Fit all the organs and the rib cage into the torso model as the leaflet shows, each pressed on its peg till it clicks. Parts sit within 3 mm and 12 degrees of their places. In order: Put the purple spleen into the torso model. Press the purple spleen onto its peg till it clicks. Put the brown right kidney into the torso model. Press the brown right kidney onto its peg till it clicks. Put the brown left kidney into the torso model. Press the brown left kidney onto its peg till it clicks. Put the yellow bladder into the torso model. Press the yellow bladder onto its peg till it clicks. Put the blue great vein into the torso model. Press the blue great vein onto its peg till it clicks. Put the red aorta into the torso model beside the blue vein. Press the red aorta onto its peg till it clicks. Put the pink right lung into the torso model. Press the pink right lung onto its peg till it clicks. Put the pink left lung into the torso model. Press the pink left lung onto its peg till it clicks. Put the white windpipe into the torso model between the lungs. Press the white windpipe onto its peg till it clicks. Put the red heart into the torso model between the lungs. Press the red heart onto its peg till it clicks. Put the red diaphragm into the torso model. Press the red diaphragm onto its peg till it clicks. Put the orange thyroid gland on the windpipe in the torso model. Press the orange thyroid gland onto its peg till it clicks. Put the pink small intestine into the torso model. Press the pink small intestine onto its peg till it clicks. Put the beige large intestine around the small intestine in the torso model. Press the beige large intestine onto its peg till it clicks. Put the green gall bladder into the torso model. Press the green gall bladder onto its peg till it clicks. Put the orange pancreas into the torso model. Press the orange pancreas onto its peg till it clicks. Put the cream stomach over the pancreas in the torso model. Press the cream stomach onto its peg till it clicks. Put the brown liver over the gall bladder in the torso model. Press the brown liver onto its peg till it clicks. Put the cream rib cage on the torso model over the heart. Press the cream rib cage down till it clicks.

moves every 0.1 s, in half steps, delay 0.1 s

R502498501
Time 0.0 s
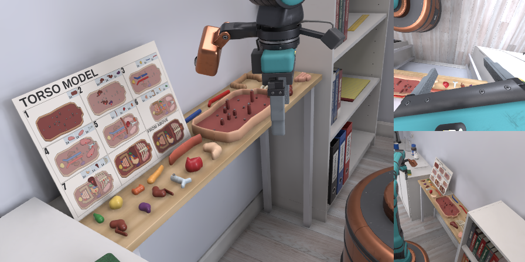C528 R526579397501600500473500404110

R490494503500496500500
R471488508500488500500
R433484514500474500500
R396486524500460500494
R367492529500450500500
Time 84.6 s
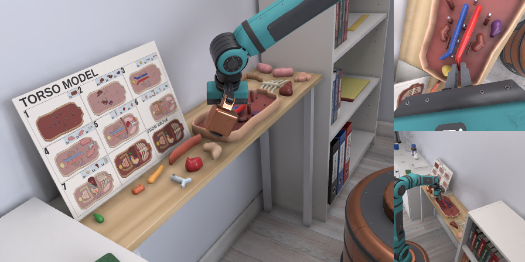C528 R504625494491595531599510497008

R502496501
hold
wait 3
R502510501504500495500
R500520500506500492500
R500528500
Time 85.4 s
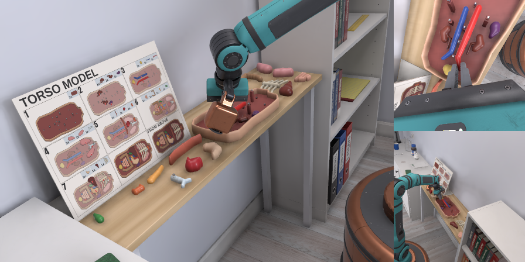C528 R504624494491595531599510497008

R501524498
R504518501
R503512500
R502508501
R502506501
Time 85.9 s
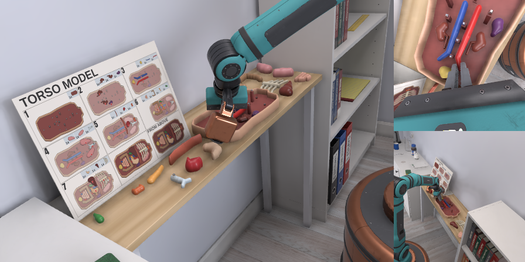C528 R504630494494594533600507497008

hold
hold
hold
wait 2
R502500501500500500510
hold
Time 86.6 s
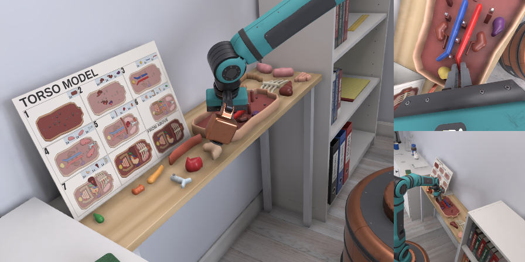C528 R504631494495594533600507497008

hold
hold
R505486504497500500500
R507470510491500498500
R518462532480500497500
R531472559464500495500
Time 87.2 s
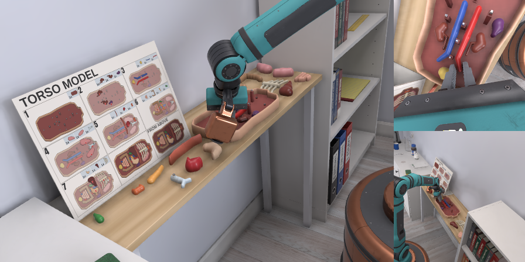C528 R504629494495595532600506497018

R540488576455500493482
R540496576455500493500
R530504556466500494500
R517514531480500497500
R507524510
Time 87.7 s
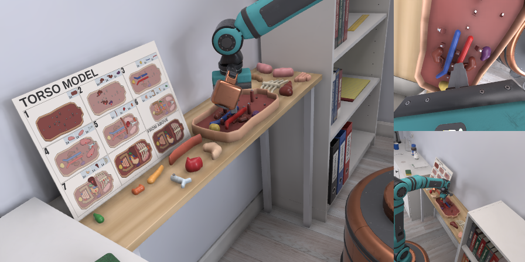C528 R512627509499600501600501496000

R503528500
R501528498
R501528498
R501532498501500498500
hold
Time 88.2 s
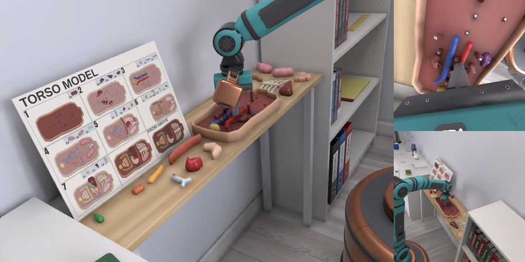C528 R512629509499600500600501496000

hold
hold
R503516500
R503504500500500500500
R503500500
hold
